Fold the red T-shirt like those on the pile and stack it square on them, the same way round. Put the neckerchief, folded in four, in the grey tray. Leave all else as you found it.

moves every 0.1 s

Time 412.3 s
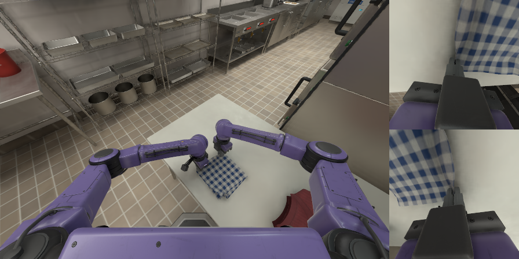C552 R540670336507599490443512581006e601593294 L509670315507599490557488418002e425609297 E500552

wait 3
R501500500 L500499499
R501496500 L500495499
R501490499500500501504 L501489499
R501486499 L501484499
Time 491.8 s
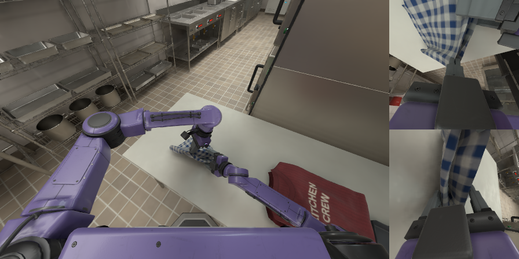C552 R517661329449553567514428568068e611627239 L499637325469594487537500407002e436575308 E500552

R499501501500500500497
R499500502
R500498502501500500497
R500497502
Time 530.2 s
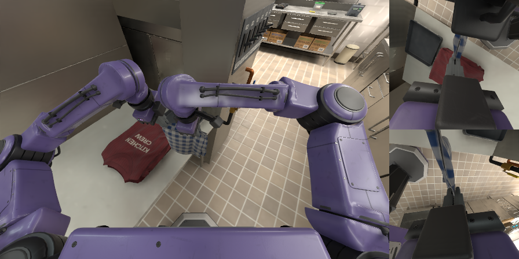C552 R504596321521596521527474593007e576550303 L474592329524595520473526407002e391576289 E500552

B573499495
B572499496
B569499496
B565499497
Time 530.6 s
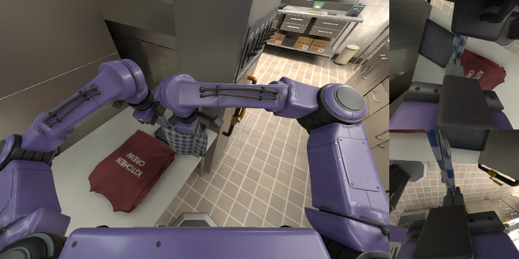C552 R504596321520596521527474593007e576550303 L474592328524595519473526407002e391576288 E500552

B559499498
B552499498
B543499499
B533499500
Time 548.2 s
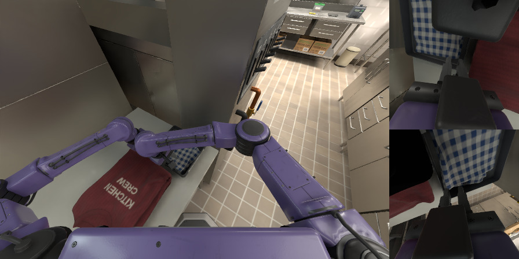C552 R476645317527595517553471580021e544579305 L449645333530594515448530420016e375591263 E500552

R498484497 L498485497
R499491498 L500491499
hold
hold
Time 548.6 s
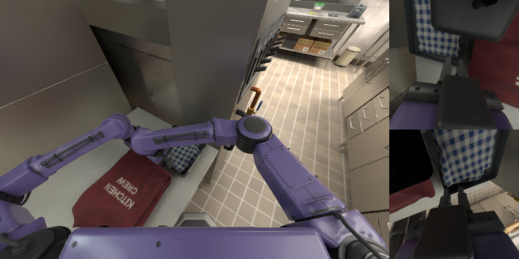C552 R476641317528595516553471580021e544576305 L448640332530594515448530420016e375589262 E500552

hold
R503489498500500500540 L497490499500500500540
R507478496500500500540 L493479498500500500540
R512465493500500500540e513475504 L487466497500500501540e497491496
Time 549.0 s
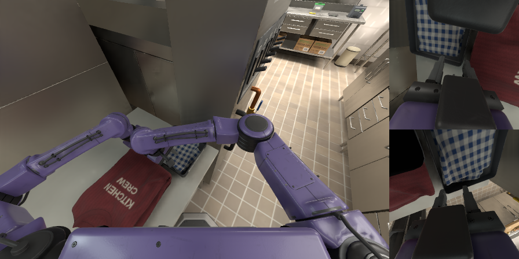C552 R476639316528595516552471580042e545574305 L448639332530594515448529420046e374588261 E500552

R517460489500501500537e517472503 L482460496500500501538e493479491
R521463486499504501500 L477461494499499501500
R525470484498509502500 L472465494498497501500
R529478484497514502500 L467470492497496501500
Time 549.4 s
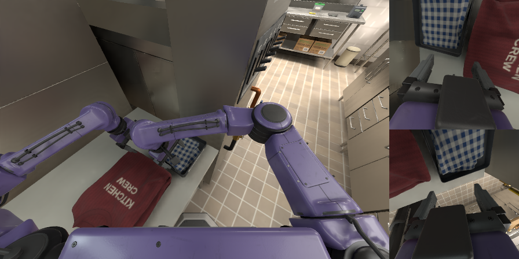C552 R483625312527595515556472578094e552564306 L440624330529595515449528419094e371581257 E500552

R533481484496517503500e536481501 L463473492496495502500
R538484484495518503500 L457476491496495502500
R541487484495518504500 L454479489496494502500
R542490485495518504500e548488495 L452484489496494502500
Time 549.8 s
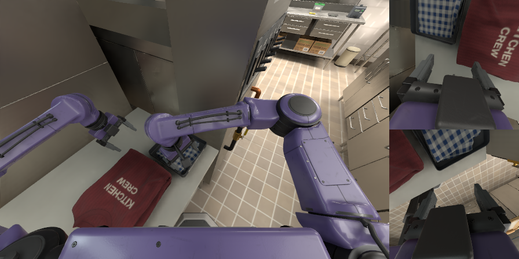C552 R495619306525597505572478566094e565558306 L426616327526596513453524415094e369574249 E500552

R541493486496517503500e547495494 L455488489496495502500
R535496488496514502500e540497493 L461493491497496502500
R527498491497510502500e531498493 L469496493498497502500
R517500495498506501500e519498495 L481499496
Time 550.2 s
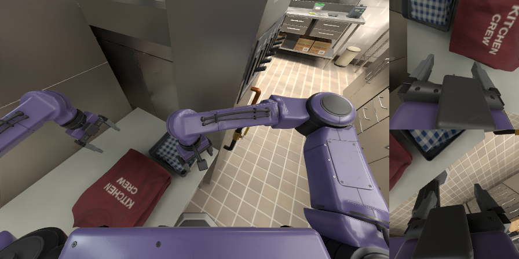C552 R506617302521598498582483555094e579556304 L413612324524597511457520412094e367570241 E500552

R508500498e509500498
hold
L500500500
hold
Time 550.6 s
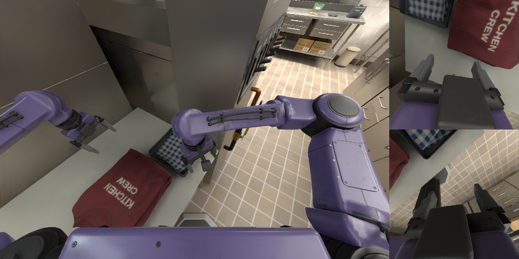C552 R509617302520598496584484552094e582556304 L410612323523597510458519411094e368570240 E500552

hold
hold
hold
R501500500
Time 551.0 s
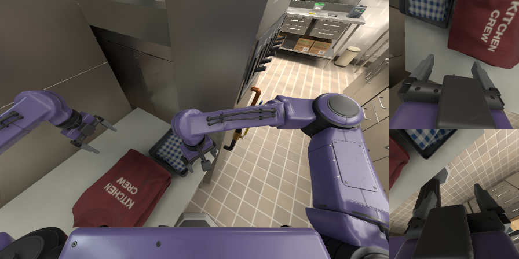C552 R509617302521598496584484552094e582556304 L410612323523597510458519411094e367570240 E500552

hold
hold
hold
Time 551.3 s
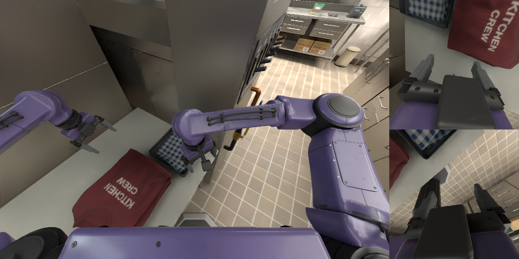C552 R510617302521598496584484552094e582556303 L410612323523597510458519411094e368570240 E500552

R500500500
done
